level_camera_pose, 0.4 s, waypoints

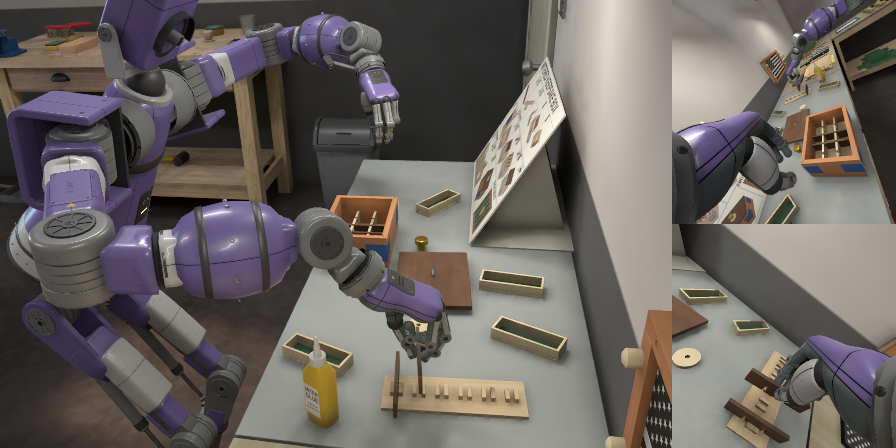R 78 564 700, 7 100 1, 99 -7 -9, 0, tips 15 40 124, 24 55 125, 7 55 125, -10 40 59. L 63 464 1284, 5 99 -16, -30 17 94, 22, tips 15 -29 124, 24 -65 125, 6 -66 125, -10 -40 66. Base. Camera 1507, -3 46 89, 100 6 0
R520641425507600501599493491000t500500500i500500500m500500500r500500500 L516616571505599484470517594022t500500500i500500500m500500500r500500500 B500500500

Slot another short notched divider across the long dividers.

R519641428507600501600493495000t502518494i498491497m499492496r500501497 Li500499500m500500501r500499499
